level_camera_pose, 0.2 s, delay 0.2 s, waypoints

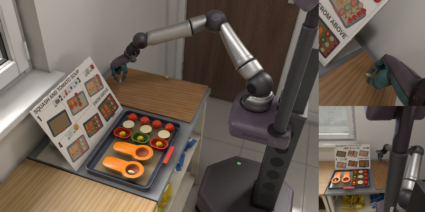R -186 995 1441, 2 100 0, -100 2 5, 4, tips 15 32 125, 16 58 126, 6 43 71, -10 40 63, -21 40 57. Base. Camera 1080, 1 63 78, 100 -1 0
R454749610502600500400502505004t500500500i500500500m500500500r500500500l500500500 B500500500

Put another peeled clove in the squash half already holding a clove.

R467749581505600501403505476000t500504499i500497499m500501501r500500501l501500501
